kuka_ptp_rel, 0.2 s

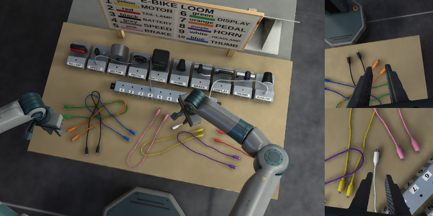R joints 80 26 -99 87 89 -74 116, 627 -96 879, -8 10 -99, 83 56 -1, 28. L joints 116 68 -123 120 102 -84 48, 447 399 1031, -18 -1 -98, 0 100 -1, 29. Torso joints 776. Base. Camera 340 -67 2308, 22 5 -98, 19 -98 -1

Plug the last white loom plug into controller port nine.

R: PTP_REL {A1 -3.46, A2 1.35, A3 4.80, A4 -6.66, A5 9.71, A6 -1.36, A7 -11.78}
L: PTP_REL {A1 -0.01, A2 0.12, A3 -0.02, A4 -0.06, A5 -0.03, A6 0.00, A7 -0.17}
